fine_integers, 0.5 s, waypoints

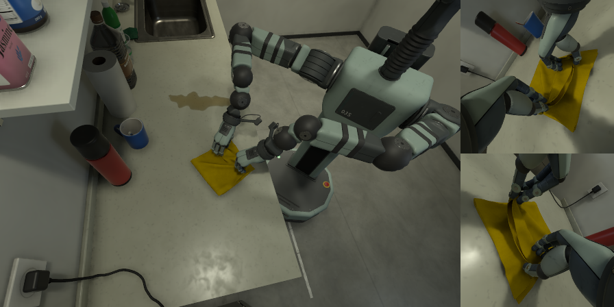R 445 -351 17, 5 0 -100, 100 2 5, 28, tips 13 19 104, 18 59 105, 3 60 105, -11 60 102. L 479 -250 56, 2 -1 -100, -67 75 -2, 0, tips 12 -32 106, 18 -43 106, 3 -43 107, -10 -38 103. Camera 822 -136 755, -44 -22 -87, -55 83 7
44530,-35110,1714,21745,22208,577,2763,1284,1936,10433,1776,5939,10524,333,5980,10505,-1055,6043,10249,47932,-24967,5557,-11138,29209,-284,0,1209,-3200,10587,1797,-4305,10579,251,-4288,10677,-1008,-3813,10254

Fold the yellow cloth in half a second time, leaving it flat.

44507,-35134,1723,21738,22199,583,1344,1299,2609,10435,1776,5071,10531,335,5110,10512,-1055,4957,10253,47891,-24993,5578,-11129,29208,-282,0,1371,-4923,10006,1718,-3261,10196,405,-3615,10386,-1006,-3806,10254
